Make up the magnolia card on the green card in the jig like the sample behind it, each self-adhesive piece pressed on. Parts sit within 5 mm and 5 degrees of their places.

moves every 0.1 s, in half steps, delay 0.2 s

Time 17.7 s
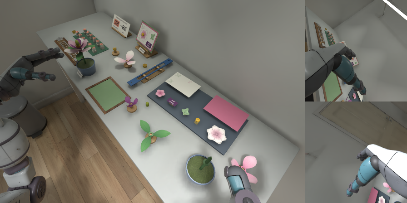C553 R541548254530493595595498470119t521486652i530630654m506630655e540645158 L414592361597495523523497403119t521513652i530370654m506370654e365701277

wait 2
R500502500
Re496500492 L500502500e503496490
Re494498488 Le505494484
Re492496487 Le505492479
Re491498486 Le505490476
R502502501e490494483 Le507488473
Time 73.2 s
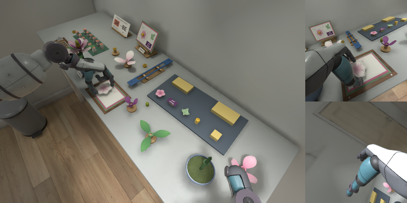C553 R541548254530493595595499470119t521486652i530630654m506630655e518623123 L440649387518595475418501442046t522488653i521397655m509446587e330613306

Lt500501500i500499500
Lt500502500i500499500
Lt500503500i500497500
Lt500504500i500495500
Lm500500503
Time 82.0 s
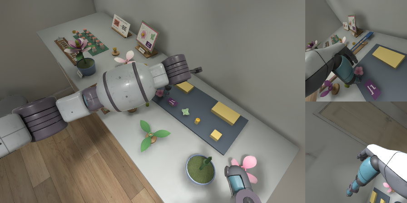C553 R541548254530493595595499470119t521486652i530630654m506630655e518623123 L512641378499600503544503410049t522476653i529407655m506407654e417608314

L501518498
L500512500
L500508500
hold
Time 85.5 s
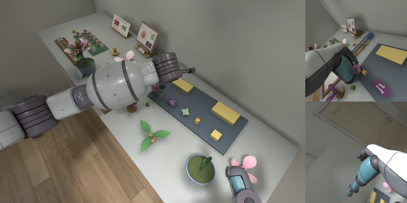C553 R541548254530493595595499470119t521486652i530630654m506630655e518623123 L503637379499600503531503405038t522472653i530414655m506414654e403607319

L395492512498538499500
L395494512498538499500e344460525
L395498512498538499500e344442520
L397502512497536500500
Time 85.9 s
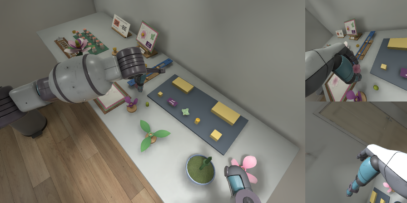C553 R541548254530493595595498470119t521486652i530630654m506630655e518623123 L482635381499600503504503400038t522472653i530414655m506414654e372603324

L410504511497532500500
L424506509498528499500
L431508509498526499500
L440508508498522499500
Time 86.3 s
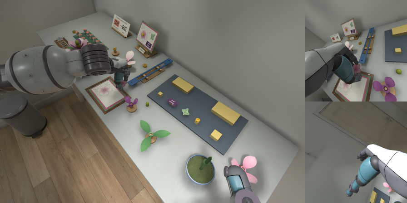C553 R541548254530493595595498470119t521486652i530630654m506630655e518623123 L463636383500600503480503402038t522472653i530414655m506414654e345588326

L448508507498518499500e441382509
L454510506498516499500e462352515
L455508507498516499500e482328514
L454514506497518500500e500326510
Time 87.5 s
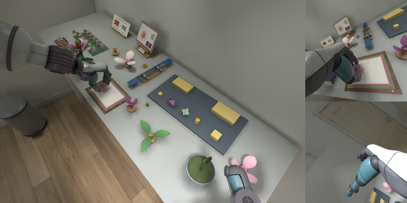C553 R541548254530493595595499470119t521486652i530630654m506630655e518623123 L441643386501600502451502413038t522472653i530414655m506414654e333532329

L500508503
L502516504
L502520504
L503520502
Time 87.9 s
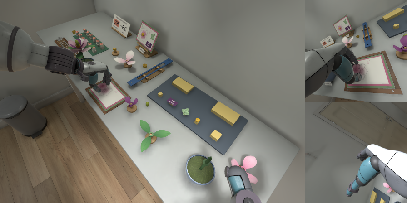C553 R541548254530493595595499470119t521486652i530630654m506630655e518623123 L441645386501600502451502413038t522472653i530414655m506414654e332534329

L504516501
L502512501
L500508500
Lt501497500m500501500
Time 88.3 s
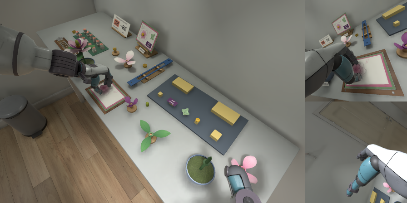C553 R541548254530493595595499470119t521486652i530630654m506630655e518623123 L442648386501600502451502413038t522472653i530414655m506414654e332540329

Lt500499500i500501500m500501500
Lt500501500i500499500m500499500
hold
Lt500501500i500499500m500499500
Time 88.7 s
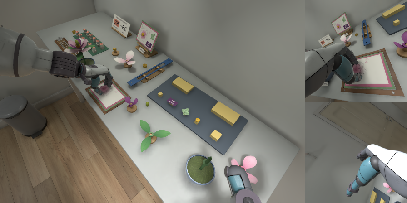C553 R541548254530493595595499470119t521486652i530630654m506630655e518623123 L442649386501600502451502413039t522473653i530414655m506414655e331541329

Lt500501500i500499500m500498500
Lt500503500i500497500m500497500
Lt500504500i500496500m500496500
Lt500502500i500495500m500496500
Li500497500
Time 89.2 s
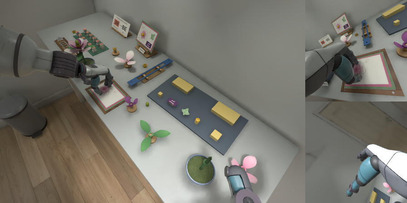C553 R541548254530493595595499470119t521486652i530630654m506630655e518623123 L442649386501600502451502413044t521475653i530411655m506411654e331541329

hold
hold
L496490499490510503500
L490480497483520507500
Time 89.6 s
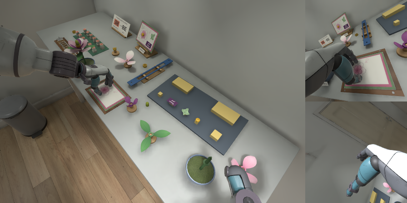C553 R541548254530493595595499470119t521486652i530630654m506630655e518623123 L442649386501600502451502413049t521477653i530408655m506408655e331541329

L484478488480524508500
L480490476480524508500
L482500474485518507500
L485508479490510503500
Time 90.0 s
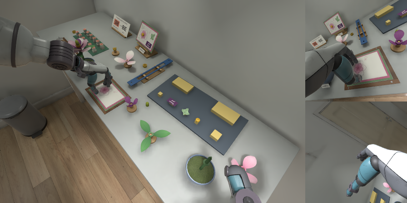C553 R541548254530493595595499470119t521486652i530630654m506630655e518623123 L438646383494599489438488422049t521477653i530408655m506408655e334530329

L489512487494504501500
L496510495
L500506500
L500506500
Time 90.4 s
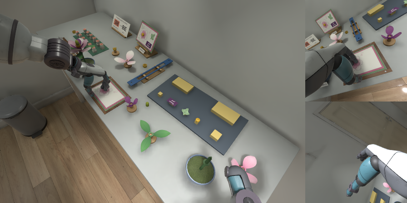C553 R541548254530493595595499470119t521486652i530630654m506630655e518623123 L436647380493599485435484426048t521477653i530408655m506408654e335528329

hold
L498508499m500499500
Li500499500
hold
Lm500498501
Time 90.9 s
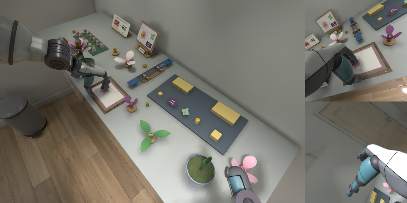C553 R541548254530493595595499470119t521486652i530630654m506630655e518623123 L436647380493599486435485426048t521477653i530408654m506408654e334528329

Li500498500
L500504500
L500492500
L500478500500500500500m500498501
L502462501
L500454500i500501500m500500499
L500462500m500501499
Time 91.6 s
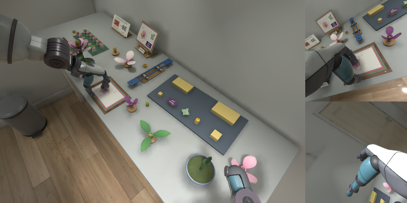C553 R541548254530493595595498470119t521486652i530630654m506630655e518623123 L436644380493599486435485426050t521477653i530407654m506406655e335523328

L500476500
hold
L499498502
hold
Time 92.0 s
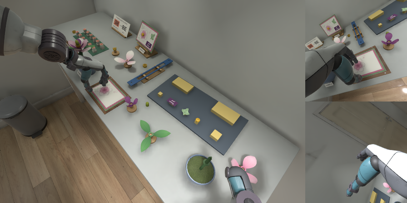C553 R541548254530493595595499470119t521486652i530630654m506630655e518623123 L436637380493599486435485426049t521477653i530407654m506407654e335518327

hold
hold
Lt500504501i499494502m500505498
Lt500515502i497482502m501523485
Lt500528501i494473501m501533465
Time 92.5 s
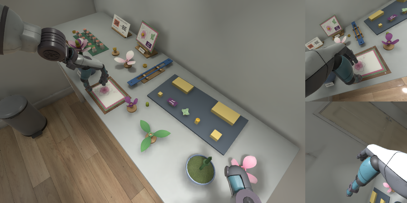C553 R541548254530493595595499470119t521486652i530630654m506630655e518623123 L436637380493599486435485426049t521477653i530407654m506407654e335518327

Lt500531498i493474498m502531447
Lt500522497i495481496m501516460
Lt500511497
Lm501501492
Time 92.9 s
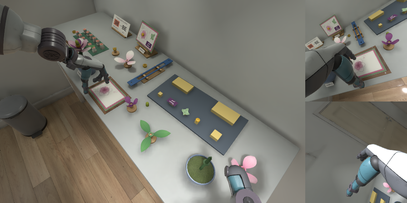C553 R541548254530493595595499470119t521486652i530630654m506630655e518623123 L436637380493599486435485426076t521507654i523377655m507444608e335518327

Lm501500494
hold
L503496500t500493501i499503501
L503488500500500497500t500489502i499506502
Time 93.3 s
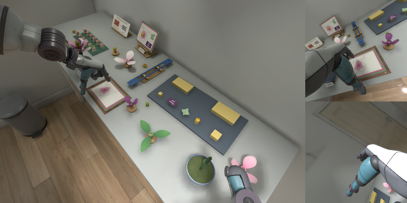C553 R541548254530493595595499470119t521486652i530630654m506630655e518623123 L436637380493599486435485426085t521514652i522371653m509446594e335518327

L508480499498500496500t500487501i500509501
L521474495497500493500t500488500i500511501
L536472494496498492500t500489500i500510500e502506501
L552474493494498491500t500490500i500510500e503524507
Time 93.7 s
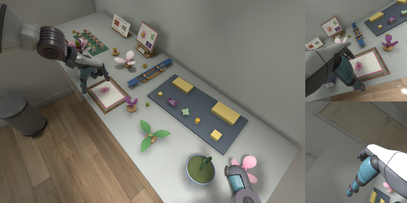C553 R541548254530493595595499470119t521486652i530630654m506630655e518623123 L438635380495599485435485426068t521501653i521380655m509446593e335517327

L563480489494500491500t500490500i500510500e500542510
L569482491495500489500t500489500i500511500e501556513
L565490488494498488500t500489500i500511500e502568514
L559492491495498489500t500490500i500511500e506558512
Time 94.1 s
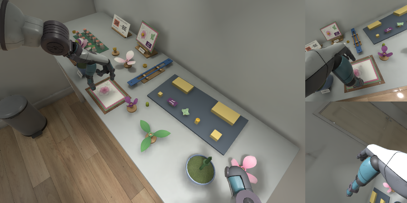C553 R541548254530493595595499470119t521486652i530630654m506630655e518623123 L449629378502598481434487426049t521489653i521393655m509446593e336525329

L550494492497500490500t500491500i500511500e517524510
L552496493495500489500t500492500i501511500e542476511
L563494491495498489500t500492500i501506500e561452512
L568500488495498489500t500498500i501505500e568458512
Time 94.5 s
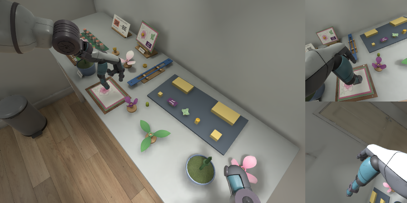C553 R541548254530493595595498470119t521486652i530630654m506630655e518623124 L462628376509597478434489426030t521477653i521407655m509446593e340529331

L571500487495498486500t500497500i500503500
L568504488494498488500t500497499i500507499
L567502489494498488500t500499500i500501500
L570502489495500486500t500499500
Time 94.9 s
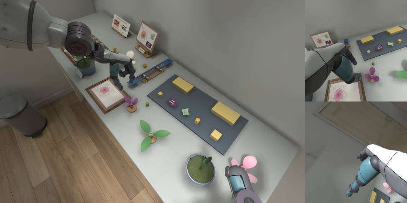C553 R541549254530493595595499470119t521486652i530630654m506630655e518623123 L477627373517595474434491426022t521472653i522413655m509446593e355522334

L570506489495500486500
L568508488495498486500
L567510489495498486500
L567510489495498486500
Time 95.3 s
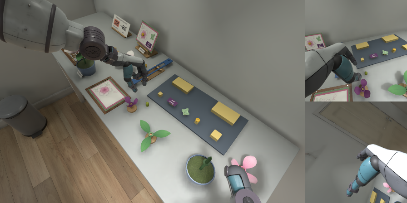C553 R541548254530493595595499470119t521486652i530630654m506630655e518623123 L492628370525592470433494426020t521470653i523414655m509446593e368521335

L567514489494498488500
L567516489494498488500
L566520491495498489500
L563524491497498488500
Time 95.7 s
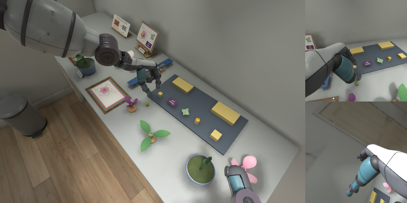C553 R541548254530493595595499470119t521486652i530630654m506630655e518623123 L507630368533588466434496425020t521470653i523414655m509446593e379525336

L559526491497498488500
L546530494495498489500
L535528496496500492500
L520528500497500493500
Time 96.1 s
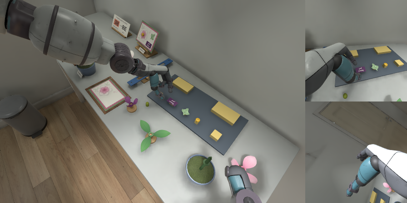C553 R541548254530493595595499470119t521486652i530630654m506630655e518623123 L520635365540584464434499425020t521470653i523414655m509446593e389532337

L510520500499498494500
L504512498
hold
L500502500
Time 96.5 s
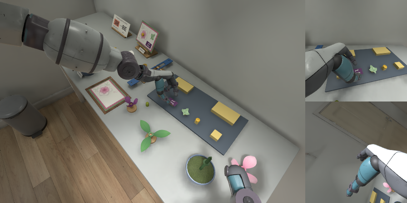C553 R541548254530493595595498470119t521486652i530630654m506630655e518623123 L525640365543582462434500424020t521470653i523414655m509446593e390538337

hold
hold
hold
hold
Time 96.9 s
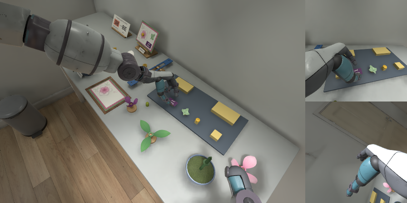C553 R541548254530493595595499470119t521486652i530630654m506630655e518623123 L525641365543582463435500424020t521470653i523414655m509446593e391538337

L500508500
L500518500
L500524500
L499522502
L499518502
